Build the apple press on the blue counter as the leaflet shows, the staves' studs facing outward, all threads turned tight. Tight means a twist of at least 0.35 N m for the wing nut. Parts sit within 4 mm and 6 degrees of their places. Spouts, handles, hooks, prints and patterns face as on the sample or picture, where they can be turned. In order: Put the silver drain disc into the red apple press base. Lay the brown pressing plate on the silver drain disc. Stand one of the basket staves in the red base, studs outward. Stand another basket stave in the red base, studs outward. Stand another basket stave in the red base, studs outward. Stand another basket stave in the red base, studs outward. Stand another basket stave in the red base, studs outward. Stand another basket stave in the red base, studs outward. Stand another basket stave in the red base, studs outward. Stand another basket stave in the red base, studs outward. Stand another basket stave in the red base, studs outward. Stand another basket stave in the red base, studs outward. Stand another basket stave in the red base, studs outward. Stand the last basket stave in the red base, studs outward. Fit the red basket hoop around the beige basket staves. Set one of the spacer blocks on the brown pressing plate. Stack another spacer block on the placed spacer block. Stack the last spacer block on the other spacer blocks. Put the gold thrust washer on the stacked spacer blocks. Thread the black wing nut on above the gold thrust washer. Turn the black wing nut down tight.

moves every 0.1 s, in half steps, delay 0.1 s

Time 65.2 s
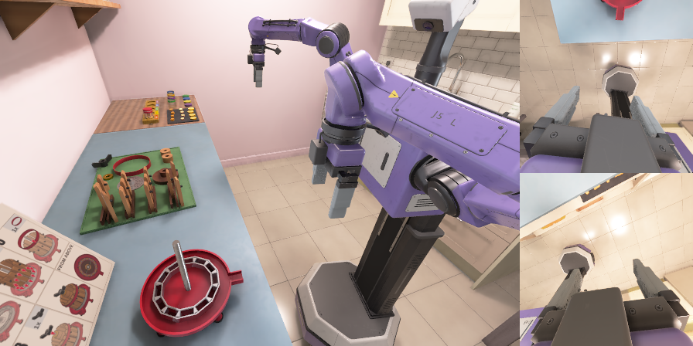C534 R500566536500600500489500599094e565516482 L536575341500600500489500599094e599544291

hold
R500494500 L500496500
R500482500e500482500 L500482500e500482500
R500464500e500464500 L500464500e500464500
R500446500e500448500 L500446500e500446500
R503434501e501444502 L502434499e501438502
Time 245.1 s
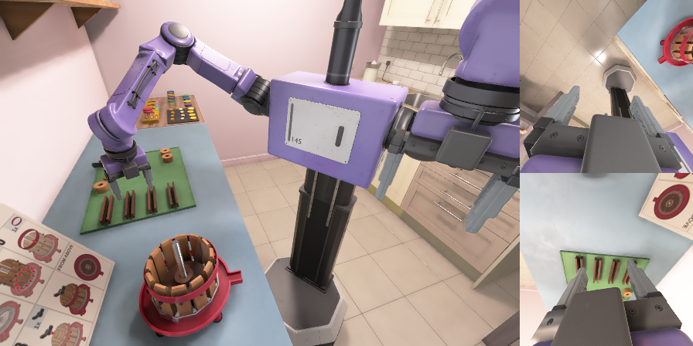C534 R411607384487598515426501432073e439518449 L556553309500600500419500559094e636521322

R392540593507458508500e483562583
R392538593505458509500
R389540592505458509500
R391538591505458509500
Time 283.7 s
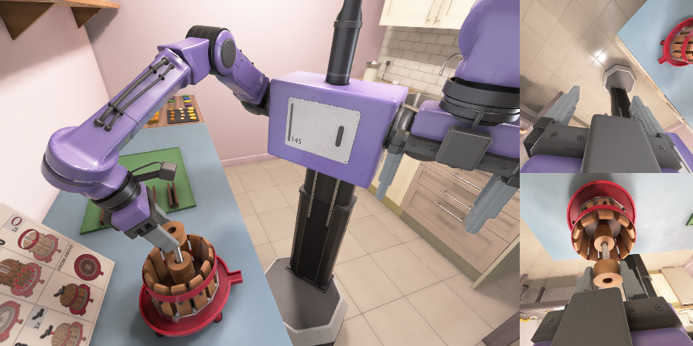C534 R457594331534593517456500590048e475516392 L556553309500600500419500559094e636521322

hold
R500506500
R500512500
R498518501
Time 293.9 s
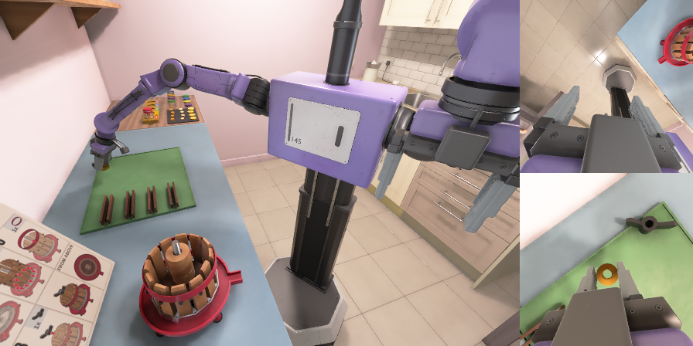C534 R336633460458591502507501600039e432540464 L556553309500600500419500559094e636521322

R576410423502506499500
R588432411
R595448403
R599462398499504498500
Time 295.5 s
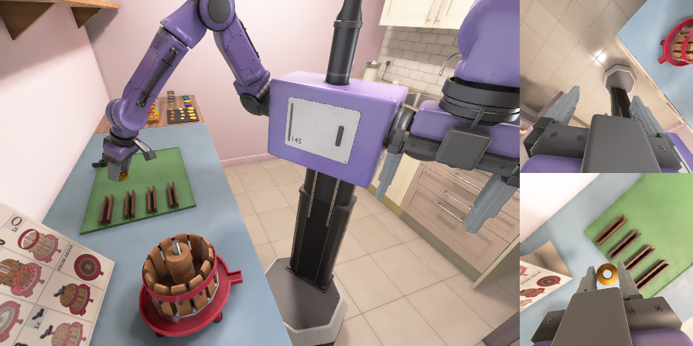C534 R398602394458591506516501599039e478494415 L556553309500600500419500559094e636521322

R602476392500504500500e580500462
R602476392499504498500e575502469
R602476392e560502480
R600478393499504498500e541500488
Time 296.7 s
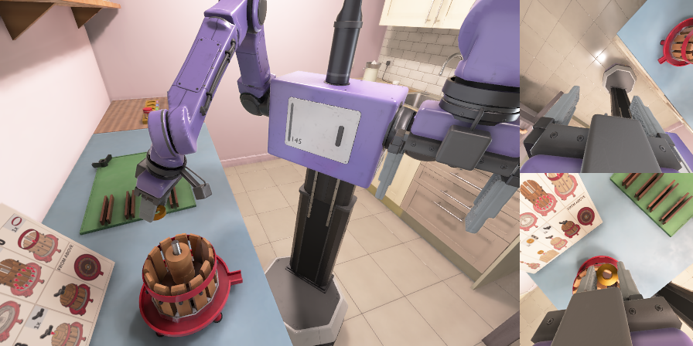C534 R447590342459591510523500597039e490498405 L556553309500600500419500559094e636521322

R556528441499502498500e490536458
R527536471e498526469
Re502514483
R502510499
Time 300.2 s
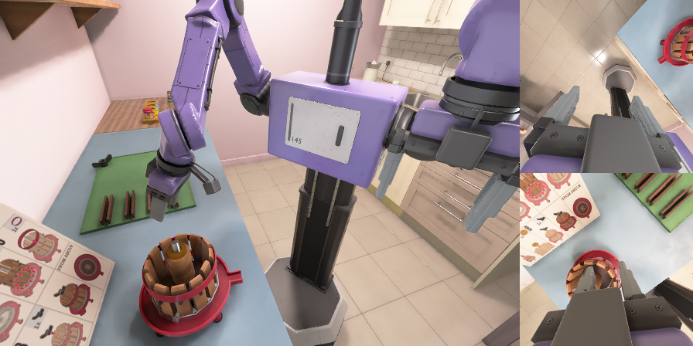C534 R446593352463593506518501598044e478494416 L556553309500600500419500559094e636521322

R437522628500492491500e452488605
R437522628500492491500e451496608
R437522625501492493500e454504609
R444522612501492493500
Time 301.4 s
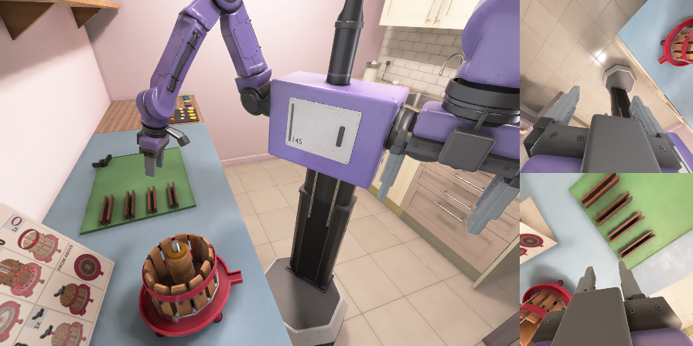C534 R417603409476597501505500600044e475488443 L557553308500600500419500559094e636521322

R431522631501490493500e462514535
R435522629502490492500e456518541
R437522628502490492500e453524543
R438522627502490492500e450530546
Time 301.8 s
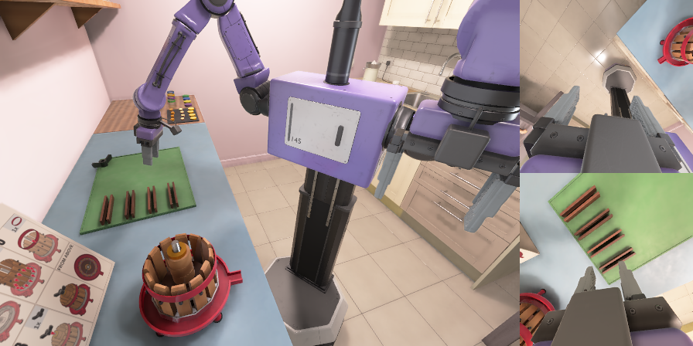C534 R406607431480598499500501600044e468490450 L556553309500600500419500559094e636521322

R437524628502490492500e449532545
R435524629502492492500e448536538
R435524629502492492500e446542530
R437522628502492492500e444546523
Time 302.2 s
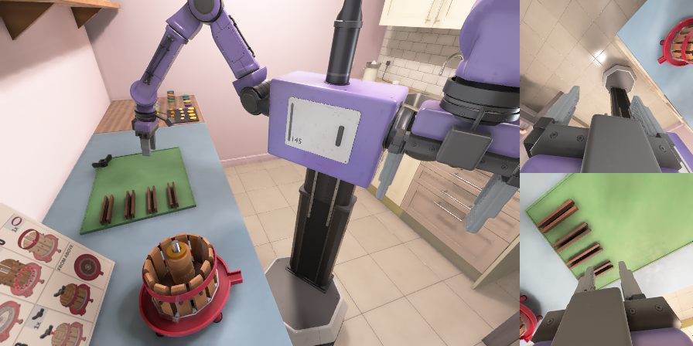C534 R395610452485599499495501600044e460496457 L556553309500600500419500559094e636521322

R449518605502492492500e452540516
R468510566e468526509
Re485512502
hold
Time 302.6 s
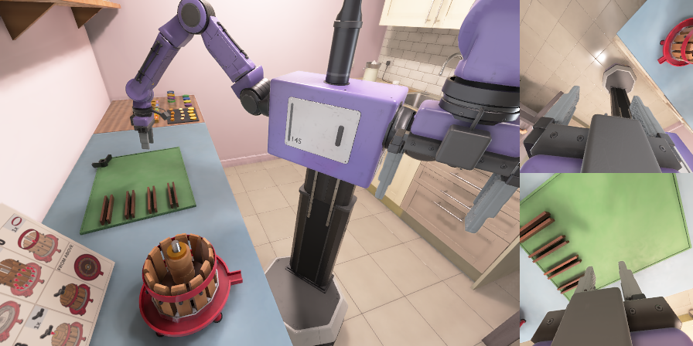C534 R387613467489599499491500600044e454501460 L556553309500600500419500559094e636521322

hold
hold
hold
R498502501
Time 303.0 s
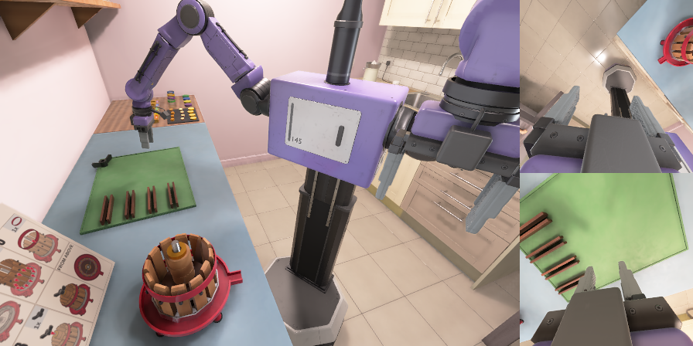C534 R387613468489599499491500600044e454501459 L557553309500600500419500559094e636521322

B500500502
B500500509
B500500520
R501498497 B500500532
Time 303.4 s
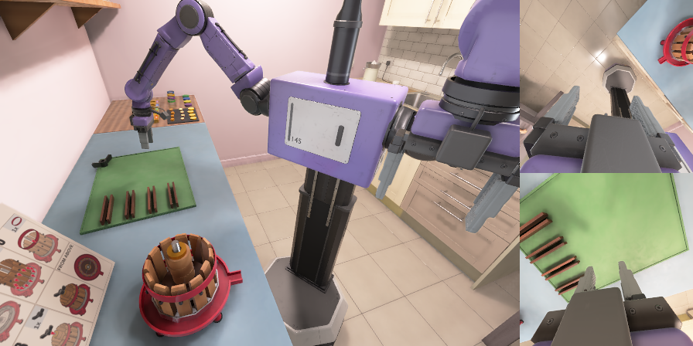C534 R386613466489599499490500599044e453501457 L558553309500600500418500558094e638521323

L503500498 B500500542
R502498495 B500500551
B500500560
L503500501 B500500567
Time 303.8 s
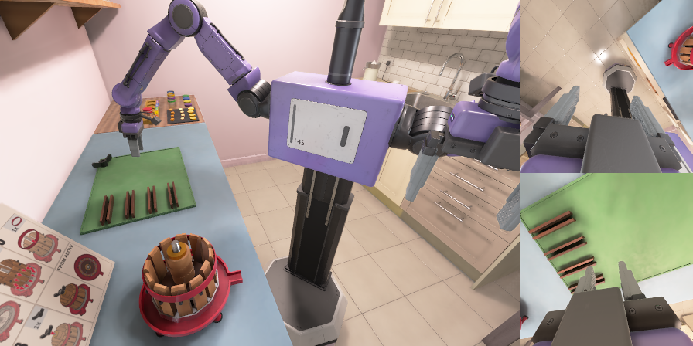C534 R383613444490599498478500598044e450501442 L572553309500600500412500547094e651521334

B500500574
B500500580
R501500497 L503500501 B500500585
R501500497500498500500 B500500587
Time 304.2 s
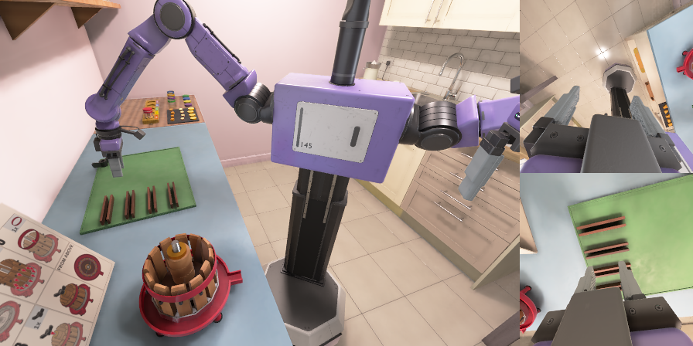C534 R383613407490599496458500591044e449501418 L596553314500600500404500528094e669521356

B500500588
B500500588
B500500588
B500500585
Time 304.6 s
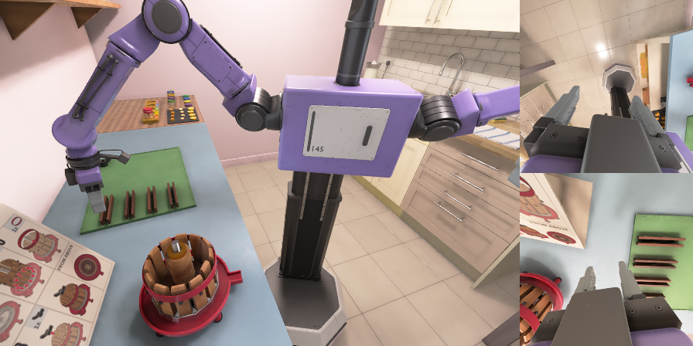C534 R391613369492599494439500580044e452502398 L619553324500600500400500507094e680521377

B500500581
B500500575
B500500568
R499500503 B500500560
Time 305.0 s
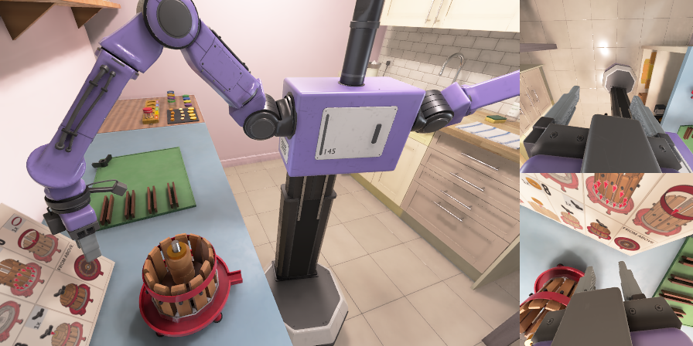C534 R410613329493599492422500562044e463502369 L642553341500600500402500483094e689521411

B500500552
R497500502 L497500499 B500500543
B500500532
R497500502 B500500521
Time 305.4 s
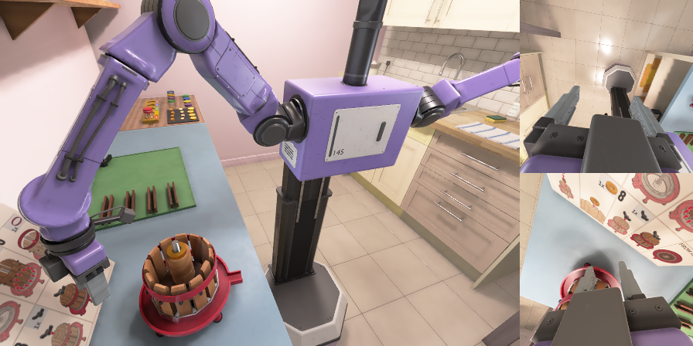C534 R423613311494599491414500552044e470501359 L652553352500600500405500470094e689521424

B500500510
R497500504500502500500 L496498497 B496500503
B489500499
L498498501 B480500499
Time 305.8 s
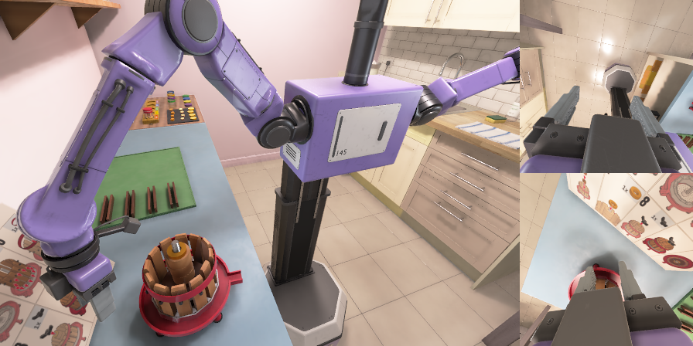C534 R427613306495599491413500549044e472501357 L655553356500600500406500466094e689521430

B471500500
R497498506497500499500 B462500500
R498498505 B453500500
B445500500
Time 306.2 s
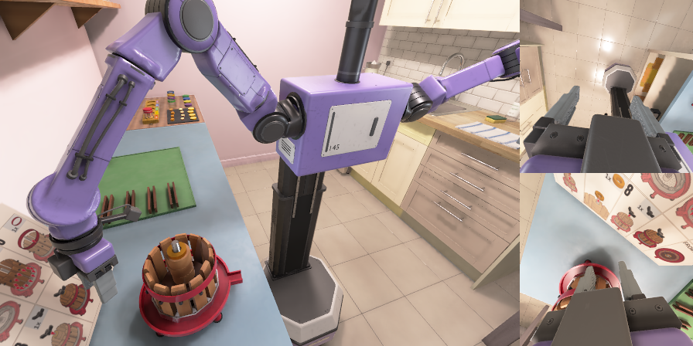C534 R423613318495599491413500549044e467501371 L650553367500600500406500467094e684521443

B439500500
B434500500
B429500500
B425500500
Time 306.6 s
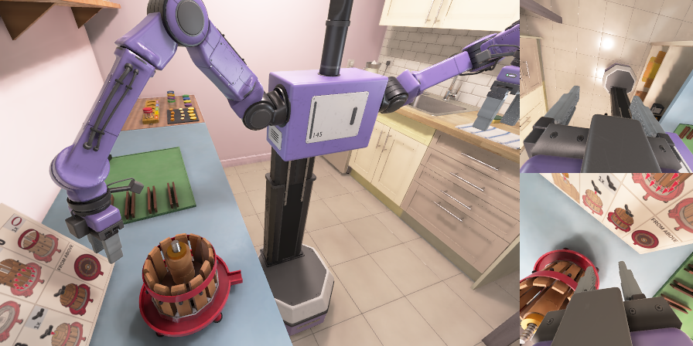C534 R415613341495599490413500549044e458501395 L642553391500600500406500467094e675521467

B423500500
B423500500
B423500500
B425500500
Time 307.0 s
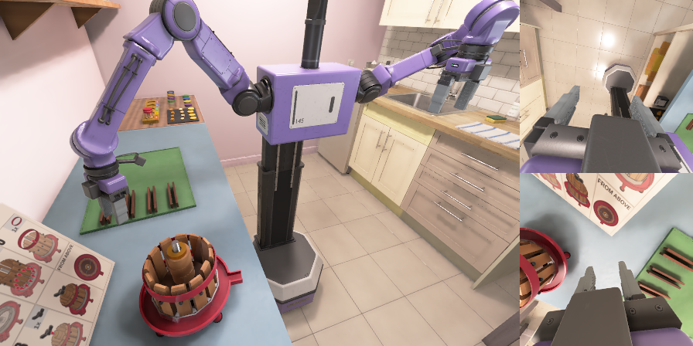C534 R405613370495599490413500549044e448501424 L632553420500600500406500467094e665521496

B427500499
B431500499
B436500499
B442500500
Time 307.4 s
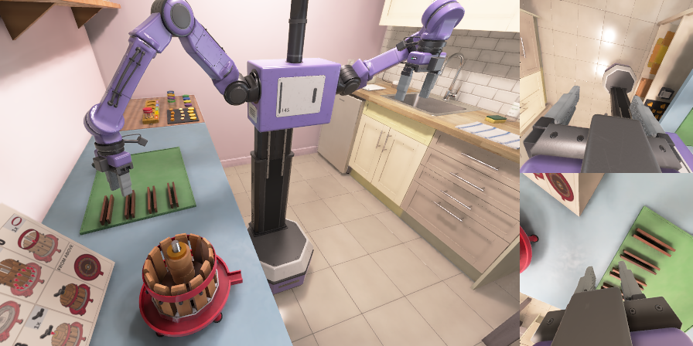C534 R395613397495599490413500549044e439501450 L622553447500600500406500467094e656521522

R501500497 B449500500
B457500500
B466500500
B475500500
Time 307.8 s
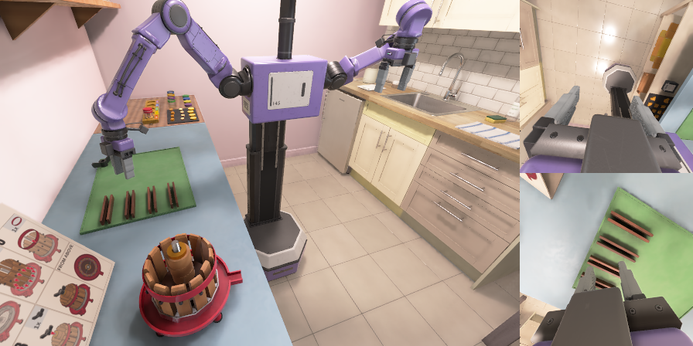C534 R389613414495599490413500549044e434501464 L616552464500600500406500467094e651521536

B484500500
B494500499
B499500489
B501500472
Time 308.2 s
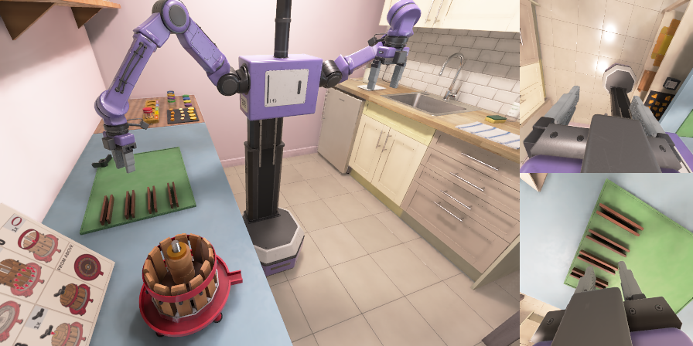C534 R386613421495599490413500549044e431501472 L614552470500600500406500467094e649521542

R499502498 L499502494 B500500453
R494502506 B500500439
B500500431
B500500429
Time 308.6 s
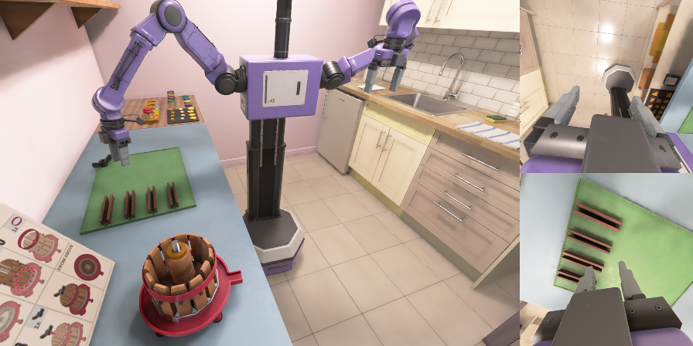C534 R372613439493599491420500560044e422501486 L604553458500600500402500479094e648521522

B500500435
B500500447
B500500463
R502498499 B500500482
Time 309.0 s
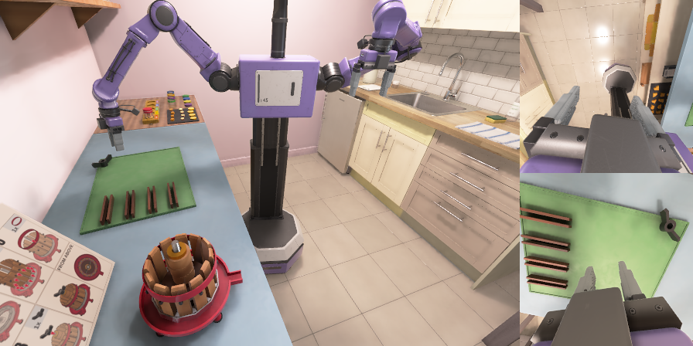C534 R357614466492599492432500573044e415501502 L589553445500600500400500496094e643521503

R502498499 L503500501
R503498496 L504500503
hold
L503500501
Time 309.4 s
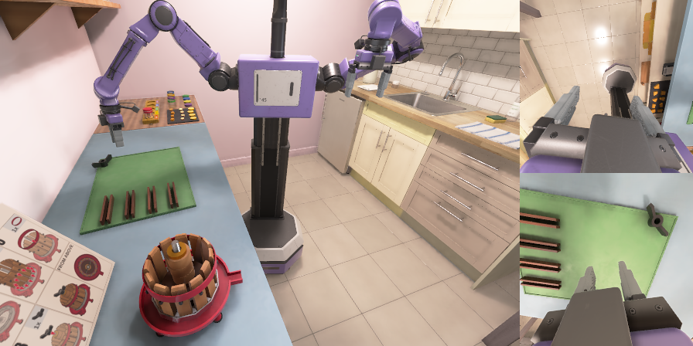C534 R356613469492599492433500574044e414501503 L587553444500600500400500498094e643521502

hold
hold
R481510511502498499500e490512494
R461518520e477526488
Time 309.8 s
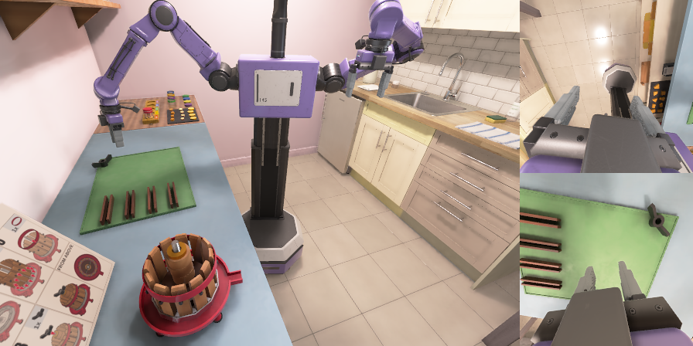C534 R356613469492599492433500574044e414501502 L587553444500600500400500498094e643521502

R434532533504496495500e462544478
R417538540504494495500e454558471
R405544547506492494500e448572469
R401546549504492495500e443580484
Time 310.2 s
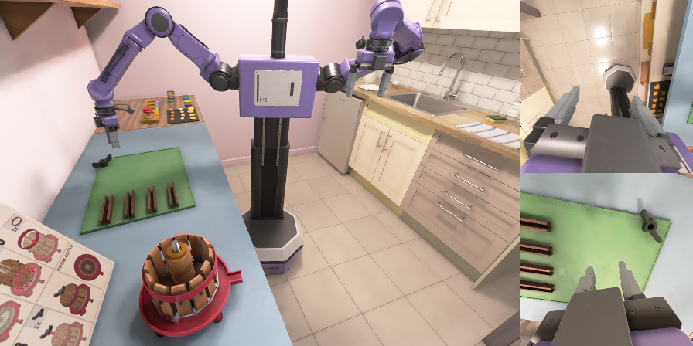C534 R346618474494600494431500572044e407510498 L588553444500600500400500498094e643521502

R401546549504492495500
R404546550504492495500
R406550549505492497500
R413556545505494497500
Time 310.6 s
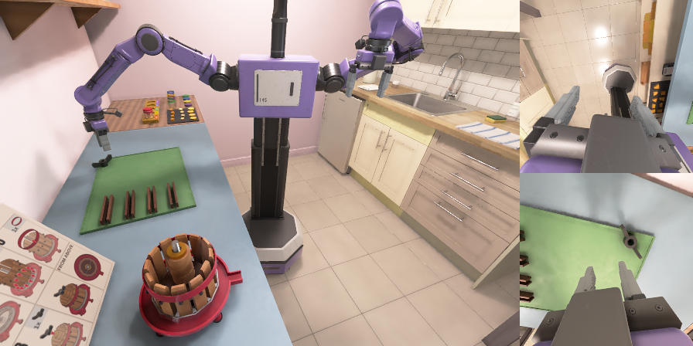C534 R329626482498600497428501569044e397526500 L587553444500600500400500498094e643521502

R430556535505494497500
R454552524
R477534513
R491518505501500502500
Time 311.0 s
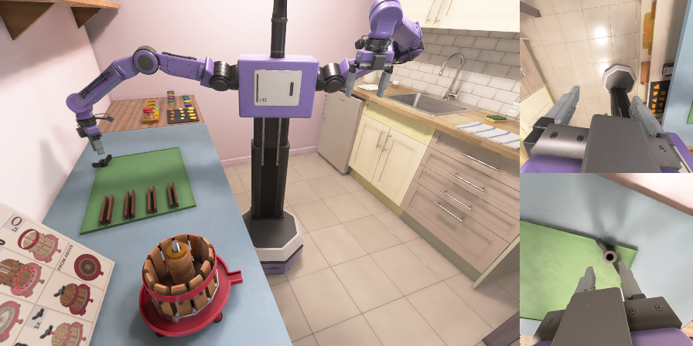C534 R318635488501600500425501567044e390541504 L587553444500600500400500498094e643521502

hold
hold
hold
hold
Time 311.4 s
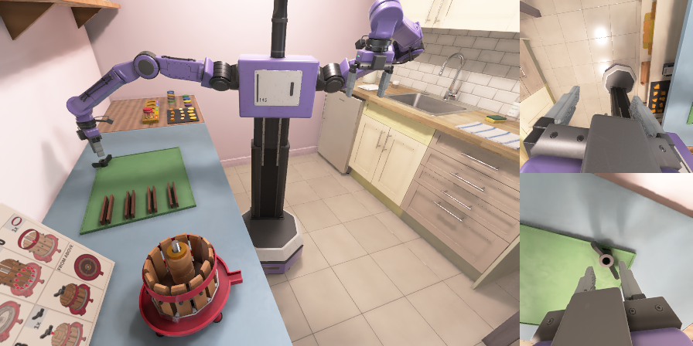C534 R318636488500600500425500567044e390542504 L588553444500600500400500498094e643521502

R500522500
R500542500
R501560502
R500562500
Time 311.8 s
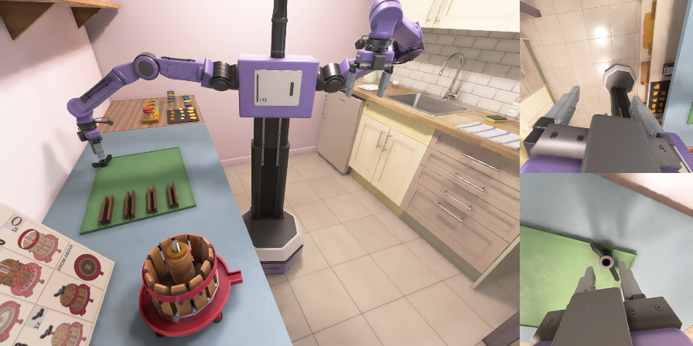C534 R318639488500600500425500567044e390544504 L587553444500600500400500498094e643521502

R500554500
R500540500
R498524501
hold
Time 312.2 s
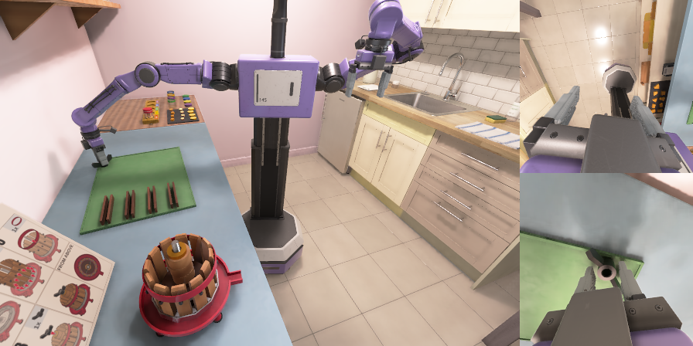C534 R318649488500600500425500567044e388553507 L587553444500600500400500498094e643521502

R500504500
hold
hold
R500500500500500500460
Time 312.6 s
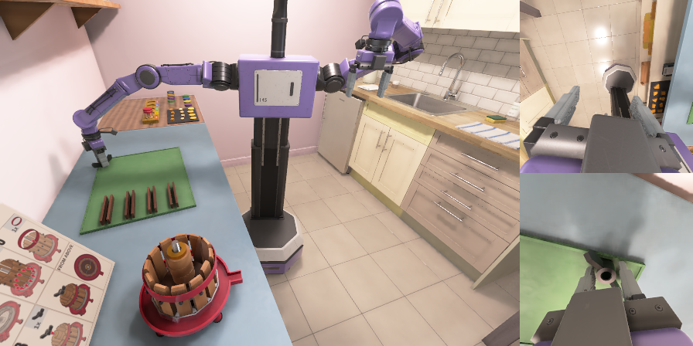C534 R318650488500600500425500567044e388553507 L587553444500600500400500498094e643521502

R500500500500500500460
R500500500500500500460
R500500500500500500490
R500500500500500500490
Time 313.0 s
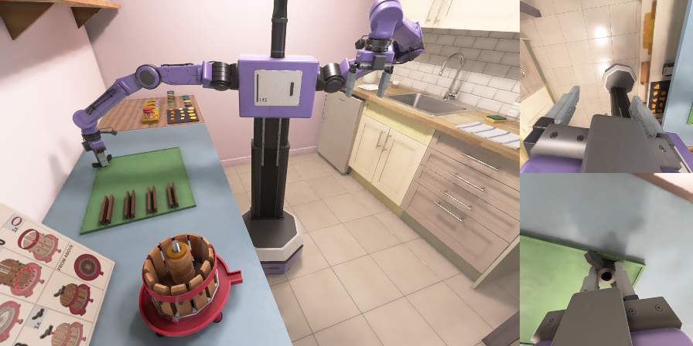C534 R318650488500600500425500567031e388554507 L587553444500600500400500498094e643521502

R500500500500500500490
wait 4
R500474500
R500446500
R499406498
R501378502
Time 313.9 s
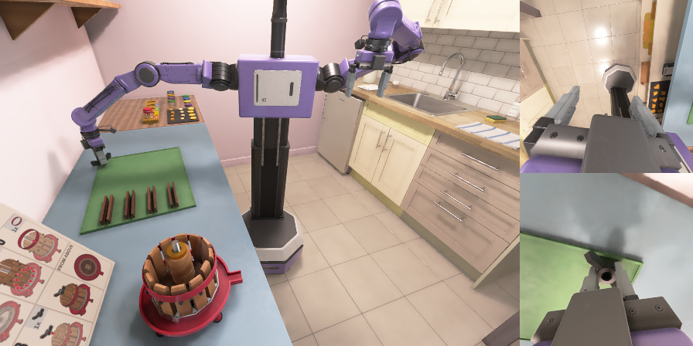C534 R317646488500600500425500567031e389551506 L587553444500600500400500498094e643521502

R501362502
R502358503
R501360502
R503362501
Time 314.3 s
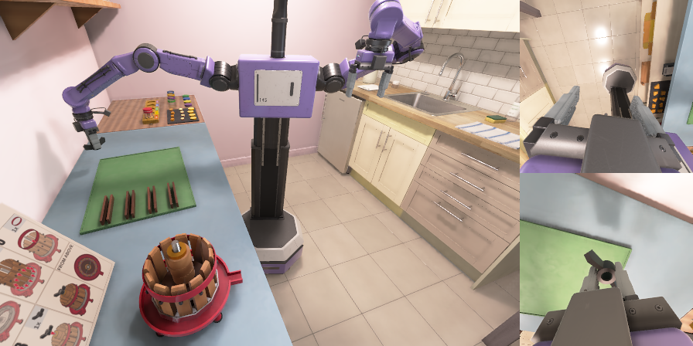C534 R317624488499600500425500567031e392536503 L587553444500600500400500498094e643521502

R508362498e534430488
R521366493e542430476
R544374484e556420466
R569390475e571410467
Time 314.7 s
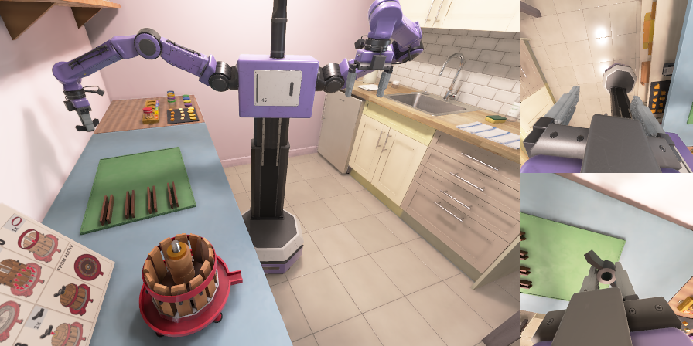C534 R320599487500600500426500567031e400520500 L587553444500600500400500498094e643521502

R594416468e585404468
R606442463e589414470
R584470473
R548486484
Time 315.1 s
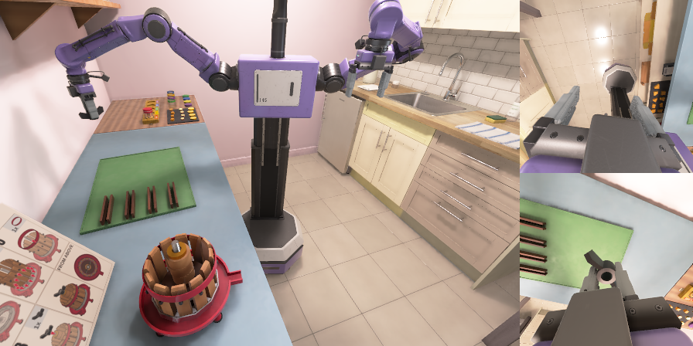C534 R333588483499600500426500567031e410508496 L587553444500600500400500498094e643521502

hold
hold
R499502498
hold
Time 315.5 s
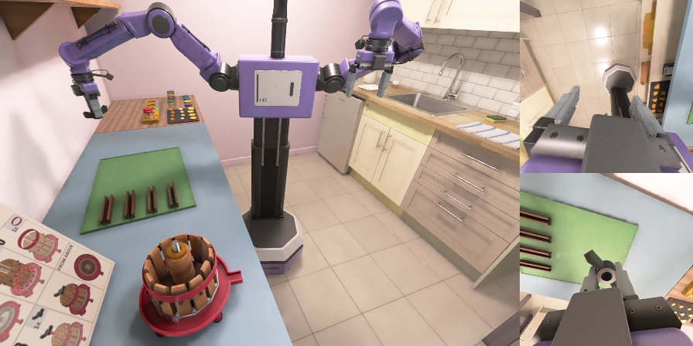C534 R337588482500600500425500567031e415504495 L587553444500600500400500498094e643521502

hold
hold
R503496498
R503498498
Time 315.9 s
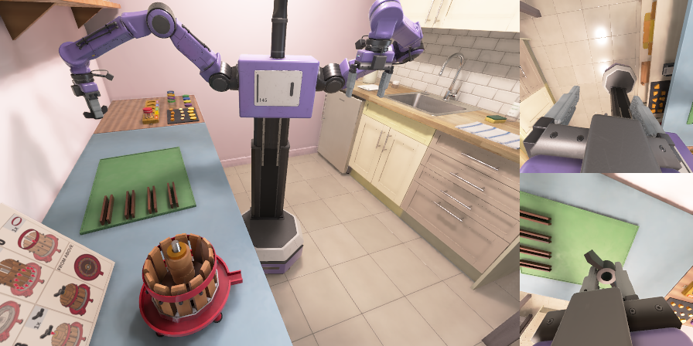C534 R337588481500600500425500567031e415504495 L588553444500600500400500498094e643521502

hold
hold
hold
hold
B500500507
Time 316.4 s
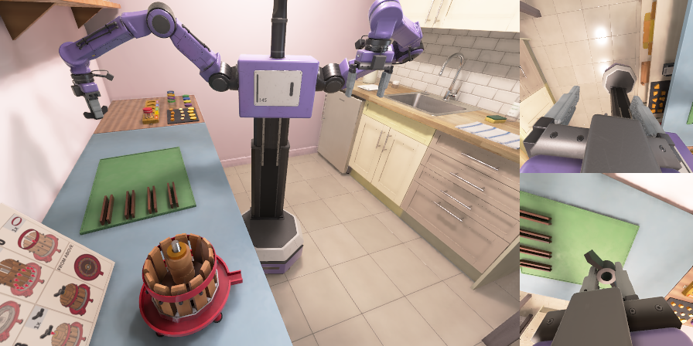C534 R337588481500600500425500567031e415504495 L587553444500600500400500498094e643521502

B500500522
R502498499 L501500502 B500500542
R504496495 B500500558
L507502501 B500500568
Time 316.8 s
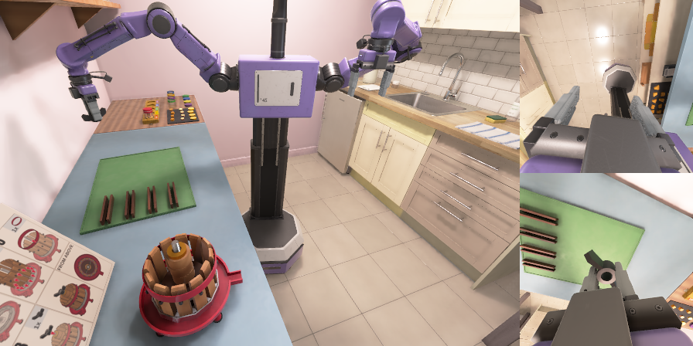C534 R342588468500600500421501561031e420504485 L593553449501600500400501491094e646521514

L507502501 B500500572
L504500503 B500500569
B500500559
B500500544
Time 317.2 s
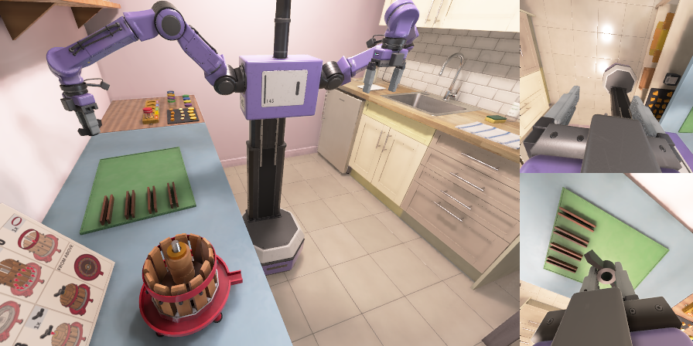C534 R360587435500600500411500545031e432504467 L611553465500600500404500472094e649521538

B500500525
R497500504 L497500499 B503500509
R496500505 L496500497 B512500499
B525500498
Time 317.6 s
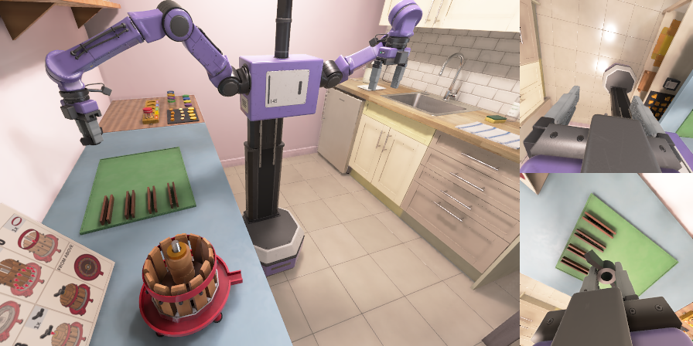C534 R367587425500600500408500539031e436504462 L615553471500600500406500466094e649521543

B539500499
B551500500
R508498489 B560500500
B566500500
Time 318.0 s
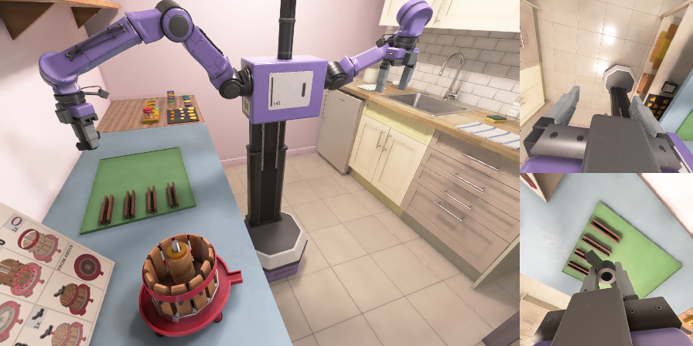C534 R370588414500600499408501539031e440504451 L618552458500600500406500466094e653521531

L502500499 B569500500
B570500499
B567500499
B561500499
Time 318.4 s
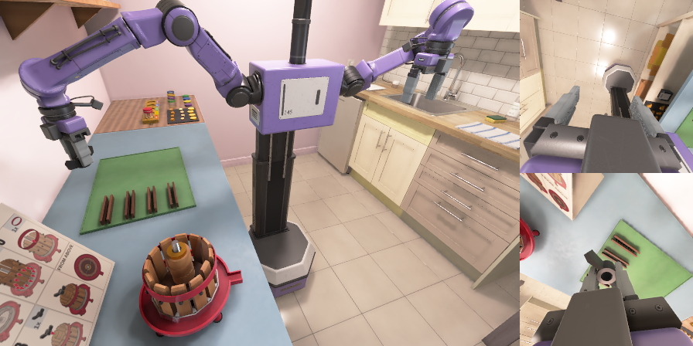C534 R380587388500600500408500539031e449504425 L628553432500600500406500466094e662521505

B552500500
B541500500
B527500500
B513500500
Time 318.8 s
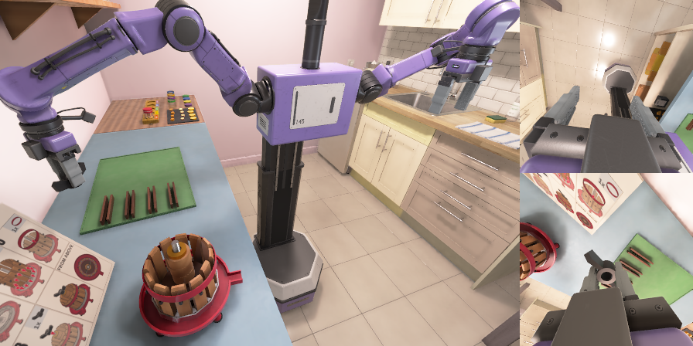C534 R388588365500600500408500539031e457504403 L636553409500600501406500466094e670521482

hold
hold
hold
hold
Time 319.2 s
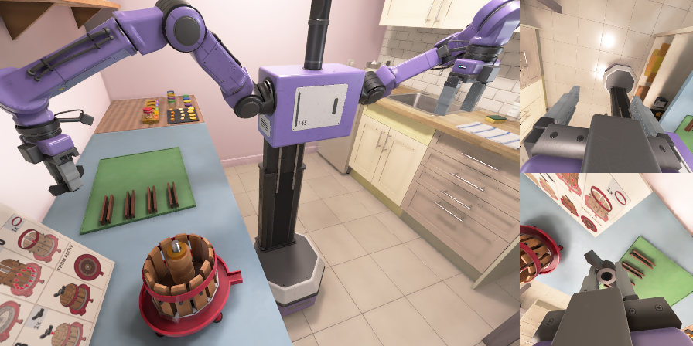C534 R388587365500600500408500539031e457504402 L636553409500600500406500466094e671521482

hold
hold
hold
hold
